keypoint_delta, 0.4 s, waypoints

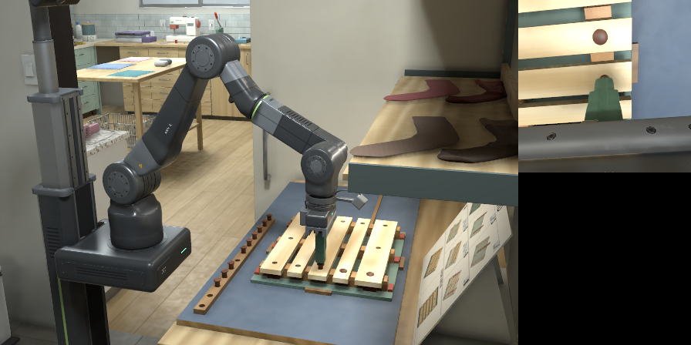R 128 601 1248, 0 100 0, -30 0 -95, 0. Base. Camera 685, -1 30 95, 100 2 0

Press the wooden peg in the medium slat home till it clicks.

R499522501502500504499500495 B500500500
